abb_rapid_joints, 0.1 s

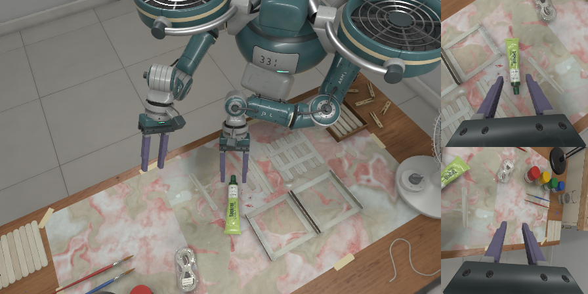R joints 53 17 -11 98 19 -114 142, 481 -231 940, 55 -4 -84, 64 -62 45, 34. L joints 68 -6 -78 81 36 -102 -88, 399 -37 823, 47 12 -87, 25 -97 0, 50. Torso joints 461. Camera 829 73 1670, -52 -18 -84, -30 96 -2
T_ROB_R: MoveAbsJ [52.5,17.3,-11.0,98.4,19.4,-113.9,141.5], vmax, fine, tool0;
T_ROB_R: g_MoveTo 33.8;
T_ROB_L: MoveAbsJ [67.8,-5.7,-78.4,81.4,36.3,-101.7,-88.1], vmax, fine, tool0;
T_ROB_L: g_MoveTo 49.6;
Set_torso [461.2];

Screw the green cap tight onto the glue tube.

T_ROB_R: MoveAbsJ [52.5,17.3,-11.0,98.4,19.4,-114.0,141.5], vmax, fine, tool0;
T_ROB_L: MoveAbsJ [70.8,-6.6,-75.5,85.2,39.1,-108.0,-87.0], vmax, fine, tool0;
